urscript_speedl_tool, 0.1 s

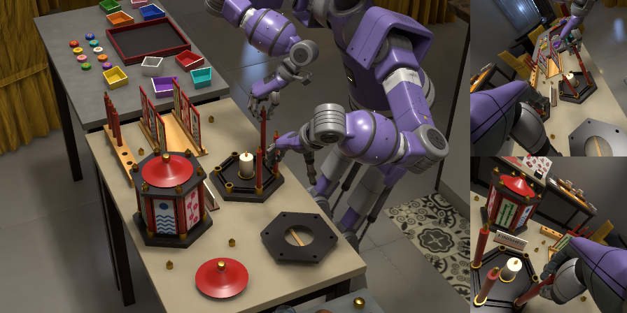R 62 1126 1636, -3 100 0, -100 -3 -6, 8, tips 15 36 125, 24 58 125, 7 59 126, -10 43 56. L 124 1047 1291, 0 100 0, 69 0 -72, 96, tips 15 12 123, 21 -106 124, 4 -106 125, -13 -107 122. Base. Camera 1270, -1 61 79, 100 2 0

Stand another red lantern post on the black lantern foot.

speedl(in_tool([-0.002, 0.002, 0.022, 0.00, 0.00, 0.00]), a=5) # right
rq_move(255) # right
set_thumb([0.000, 0.000, 0.000]) # right
set_index([0.000, 0.000, 0.000]) # right
set_middle([0.000, 0.000, 0.000]) # right
set_ring([0.000, 0.000, 0.000]) # right
speedl(in_tool([0.000, 0.000, 0.000, 0.00, 0.00, 0.00]), a=5) # left
rq_move(0) # left
set_thumb([0.000, 0.000, 0.000]) # left
set_index([0.000, 0.000, 0.000]) # left
set_middle([0.000, 0.000, 0.000]) # left
set_ring([0.000, 0.000, 0.000]) # left
set_base([0.000, 0.000, 0.00])
